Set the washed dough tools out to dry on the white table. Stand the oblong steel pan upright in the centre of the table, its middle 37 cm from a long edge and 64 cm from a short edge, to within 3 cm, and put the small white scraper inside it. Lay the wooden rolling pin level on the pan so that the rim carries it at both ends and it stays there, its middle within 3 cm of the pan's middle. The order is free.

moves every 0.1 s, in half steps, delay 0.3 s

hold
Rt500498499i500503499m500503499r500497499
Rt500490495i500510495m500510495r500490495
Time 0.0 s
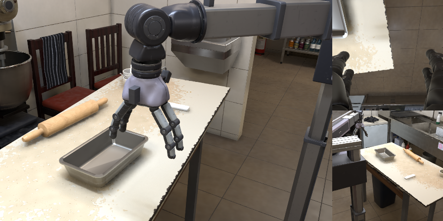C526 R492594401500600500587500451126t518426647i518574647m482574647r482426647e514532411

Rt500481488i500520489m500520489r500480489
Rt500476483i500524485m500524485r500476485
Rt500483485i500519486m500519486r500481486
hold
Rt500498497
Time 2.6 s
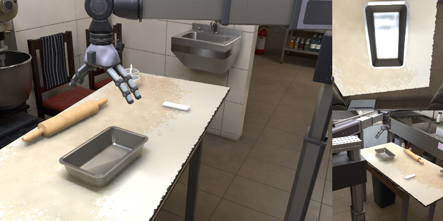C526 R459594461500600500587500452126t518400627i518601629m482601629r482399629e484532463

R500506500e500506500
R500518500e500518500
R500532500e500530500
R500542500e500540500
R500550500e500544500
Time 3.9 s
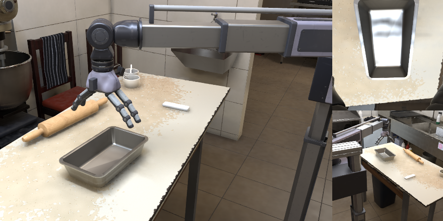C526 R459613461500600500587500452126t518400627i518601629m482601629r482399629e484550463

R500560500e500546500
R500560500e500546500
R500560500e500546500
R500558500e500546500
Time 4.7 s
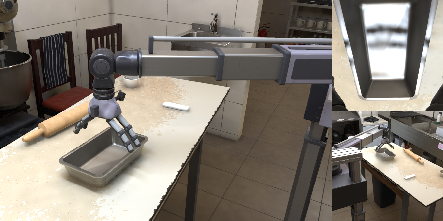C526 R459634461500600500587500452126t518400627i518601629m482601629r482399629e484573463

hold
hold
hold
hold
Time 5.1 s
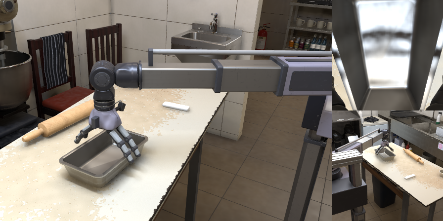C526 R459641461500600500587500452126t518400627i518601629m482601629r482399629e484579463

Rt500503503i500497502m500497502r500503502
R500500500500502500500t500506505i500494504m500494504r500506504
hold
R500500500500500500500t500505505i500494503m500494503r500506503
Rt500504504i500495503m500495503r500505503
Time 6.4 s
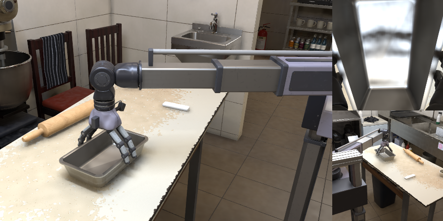C526 R459641461500600500587500451126t518414639i518588638m482587638r482413638e484579463

Rt500503502m500495503r500505503
Rt500504502m500495503r500500499
Rt500499499m500499500r500501500
Rt500509503i500485507m500484506r500517507
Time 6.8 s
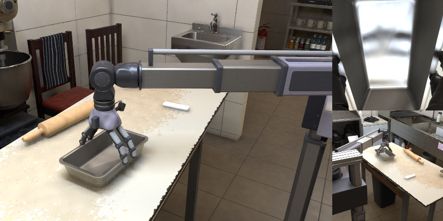C526 R459641461500600500587500451126t518418642i518588638m482581642r482418642e484579463

Rt500520506i500468511m500467508r500535510
Rt500529508i500456511m500453508r500548509
hold
Rt500527507i500457511m500456507r500547508
Rr500546508
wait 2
R500500500
R500490500e500490500
R500476500e500474500
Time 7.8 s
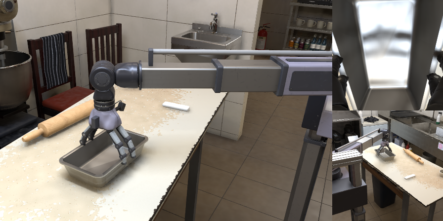C526 R459641461500600500587500451126t518422643i518585639m482577644r482421643e484579463

R500462500e500464500
R502462500e500464500
R500476500e500478500
Re500494500
hold
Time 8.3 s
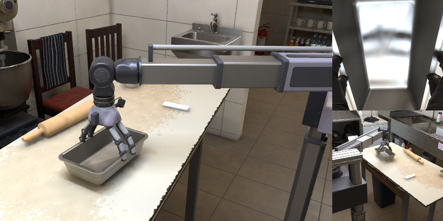C526 R459636461500600500587500451126t518422643i518585639m482577644r482421643e484575463

hold
hold
R504498523
R505498550
R507498577
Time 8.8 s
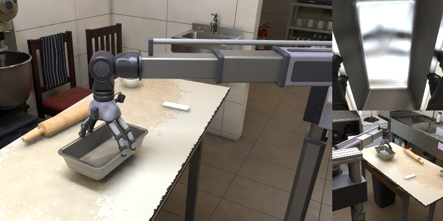C526 R459634461500600500587500451126t518422643i518585639m482577644r482421643e484572463

R507500591500502500500
R509500608
R509500612500502500500
R510500614500502500500
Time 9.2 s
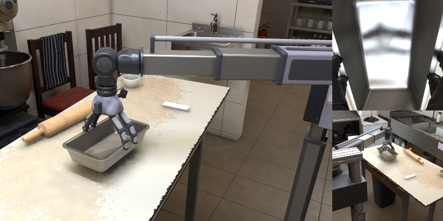C526 R460633475500600500587500451126t518422643i518585639m482577644r482421643e485572476

R510500614
R511500612502502500500
R509500610
R509500602502502500500
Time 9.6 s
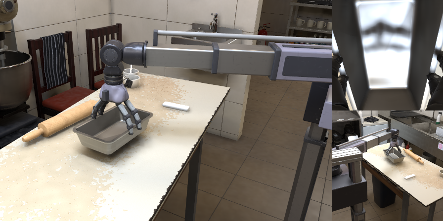C526 R462633495500600499586499450126t518422643i518585639m482577644r482421643e487572491

R507500589500502500500
R505500568500502500500
R505500548
R502500523
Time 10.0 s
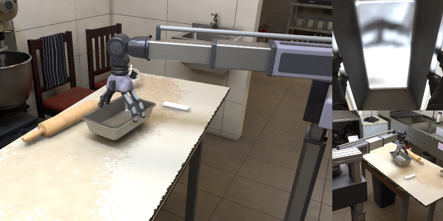C526 R464633519500600500586500449126t518422643i518585639m482577644r482421643e489572515

hold
R500500500
hold
hold
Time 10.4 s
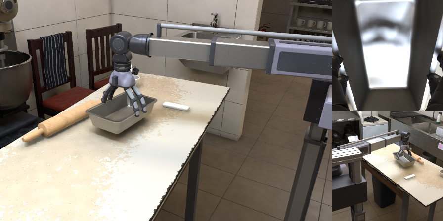C526 R464633526500600500585500448126t518422643i518585639m482577644r482421643e489572521

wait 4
R500504500e500508500
R500518500e500520500
R500532500e500534500
R500538500e500540500
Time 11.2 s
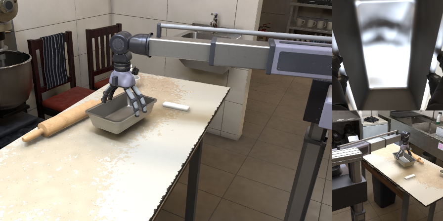C526 R464633526500600500585500448126t518422643i518585639m482577644r482421643e489572520

R500530500e500532500
Re500516500
hold
hold
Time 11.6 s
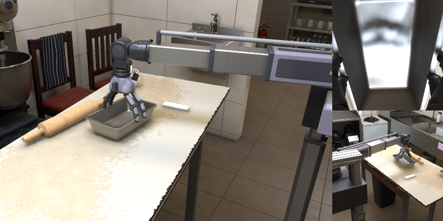C526 R464640526500600500585500448126t518422643i518585639m482577644r482421643e489577520

R500500500
hold
R500502500t500520506i500471510m500470507r500533508
Rt500506502i500492504m500492503r500509504
Rt500499500i500501500m500500501r500499500
Rt500499499i500501499m500500501r500499499
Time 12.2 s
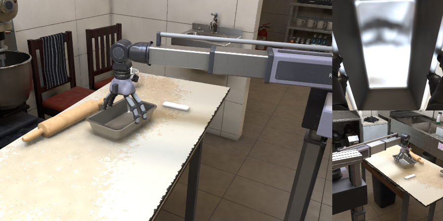C526 R464640526500600500585500448126t518422643i518585639m482577644r482421643e489579520

Rt500499499i500501499m500500501r500499499
Rt500498499i500501499m500500501r500499499
Rt500493496i500507496m500505497r500494496
Rt500488491i500514492m500515488r500485490
Rt500488491m500517487r500485491
Ri500507495m500511492r500491495
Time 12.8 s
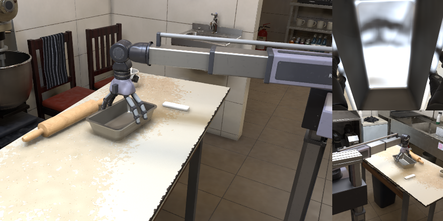C526 R464641526500600500585500448126t518418641i518588637m482581643r482418641e489579520

Rm500504498r500499499
Ri500499501
Ri500497502m500499500r500501500
Ri500495503m500499500
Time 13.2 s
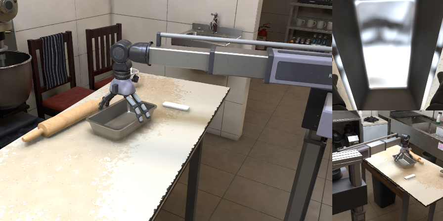C526 R464641526500600500585500448126t518405632i518602629m482595633r482403632e489579520

hold
Ri500497501
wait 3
R500490500i500502499e500490500
R500472500e500472500
R500456500e500458500
R500450500e500452500
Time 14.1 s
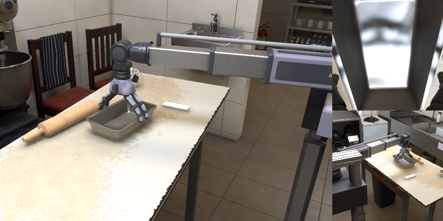C526 R464641526500600500585500448126t518404631i518594633m482595633r482405633e489579520

R500456500e500456500
R500470500e500470500
hold
hold
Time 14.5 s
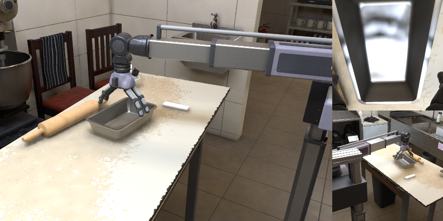C526 R464633526500600500585500448126t518405631i518596632m482595633r482405633e489572520

hold
hold
R519500516500516500500t500501501i500498501m500498501r500502501
R538500534500532500500t500507506i500492505m500492505r500508505
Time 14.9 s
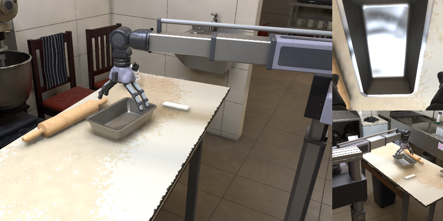C526 R464629526500600500585500448126t518405631i518596632m482595633r482405633e489568520

R561500555500548500500t500511509i500488508m500488508r500512508
R575500566500558500500t500512509i500488508m500488508r500512508
R583500573500566500500t500512508i500488508m500489508r500511508
R589500578500570500500t500511506i500488507m500489506r500511506
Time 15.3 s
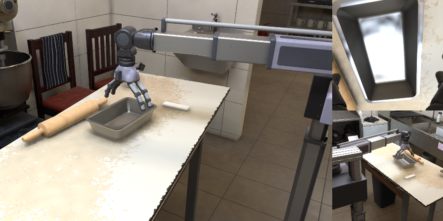C526 R470629531500600500577500436126t518409635i518592635m482590636r482410636e493568523

R590500581500572498500t500509504i500488505m500488504r500512504
R590500581500572498500t500507502i500488503m500487502r500513502
R590500581500572500500t500505501i500490501m500490501r500510501
R589500578500572500500t500505500i500488500m500489500r500511500
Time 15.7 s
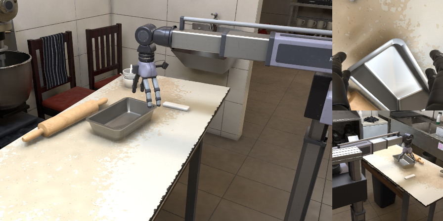C526 R487630546500600500538500408126t518424645i518577645m482576645r482424645e509568536

R580500571500566498500t500505500i500488500m500488500r500512500
R568500560502554498500t500508500i500488500m500488500r500512500
R554500549502542498500t500510500i500488500m500487500r500512500
R537500532500530500500t500510500i500489500m500494500r500506500
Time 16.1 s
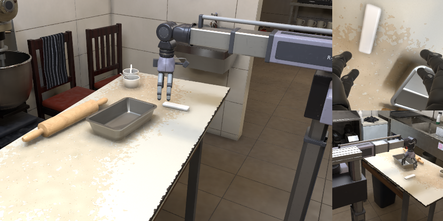C526 R506629562500600499487499401114t518432647i518562647m482561646r482439646e527568550

R519500516500516500500t500509500i500495500m500495500r500505500
R507500505t500509500i500497500m500497500r500504500
Rt500510500m500497500
Rt500504501i500488500m500489500r500511500
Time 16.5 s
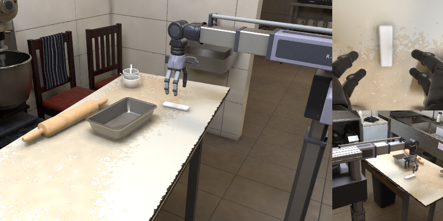C526 R516630572500600500460499408088t518444647i518548647m482549646r482451646e537568558

Rt500499500i500499500m500499500r500501500
Rt500500499i500498500m500498500r500502500
R500504500t500503499i500505500m500504500r500496500
R500516500t500503500e498516500
